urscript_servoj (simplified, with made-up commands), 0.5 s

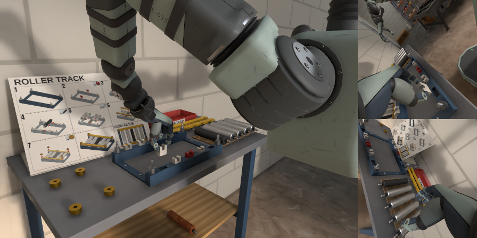R joints 155 91 50 126 75 -7 -75, 400 -341 184, -1 1 -100, 91 42 0, 59, tips 13 4 104, 18 76 105, 3 75 105, -10 76 102. L joints 138 28 14 119 -8 -26 -94, 404 128 103, -1 0 -100, 0 100 0, 12, tips 13 -22 104, 12 -55 105, 6 -37 54, -8 -36 48. Torso joints 714. Base. Camera -71 536 375, 68 -67 -29, -70 -71 2
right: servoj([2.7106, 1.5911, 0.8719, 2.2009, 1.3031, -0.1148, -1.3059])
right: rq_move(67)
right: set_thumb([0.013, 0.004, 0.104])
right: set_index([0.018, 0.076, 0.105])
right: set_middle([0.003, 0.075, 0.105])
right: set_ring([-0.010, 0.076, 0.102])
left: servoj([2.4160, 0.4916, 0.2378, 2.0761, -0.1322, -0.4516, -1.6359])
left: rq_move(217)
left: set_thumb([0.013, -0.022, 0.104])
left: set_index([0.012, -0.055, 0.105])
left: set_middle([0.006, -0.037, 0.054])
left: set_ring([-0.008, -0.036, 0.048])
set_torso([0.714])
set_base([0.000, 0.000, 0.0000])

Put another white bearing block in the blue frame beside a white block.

right: servoj([2.7115, 1.5924, 0.8726, 2.2020, 1.3043, -0.1153, -1.3059])
right: rq_move(66)
right: set_thumb([0.013, 0.003, 0.104])
right: set_middle([0.003, 0.076, 0.105])
left: servoj([2.2981, 0.4720, 0.2389, 2.0513, -0.1594, -0.3717, -1.6795])
left: rq_move(255)
left: set_thumb([0.014, -0.030, 0.102])
left: set_index([0.014, -0.046, 0.102])
left: set_middle([0.006, -0.038, 0.053])
left: set_ring([-0.009, -0.036, 0.047])
set_base([0.000, 0.000, -0.0002])
